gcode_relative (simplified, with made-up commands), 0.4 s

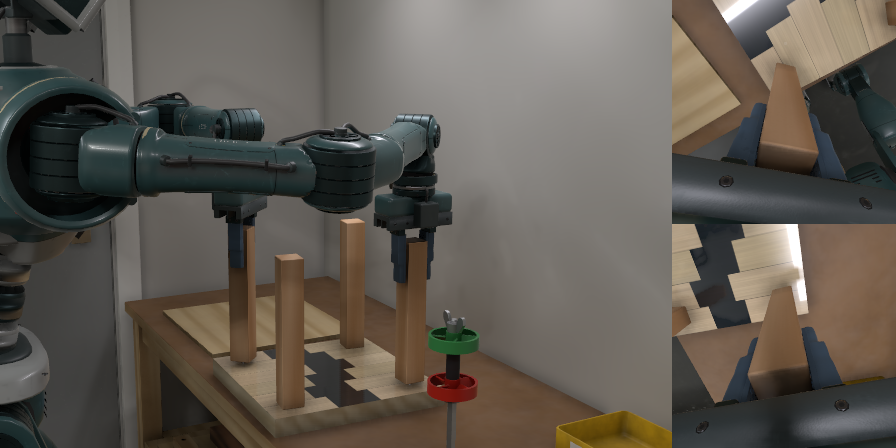R 556 -164 205, 0 0 -100, 100 3 0, 34. L 361 41 206, 0 0 -100, -69 -72 0, 34. Base. Camera -153 -1319 549, 44 88 -20, 89 -45 0

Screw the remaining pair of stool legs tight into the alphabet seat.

T1 G91 G1 X0.3 Y-0.2 Z-0.1 A0.0 B0.2 C-46.8 S27.9
T2 G91 G1 X0.0 Y0.4 Z-0.1 A-0.1 B0.2 C-46.6 S27.9
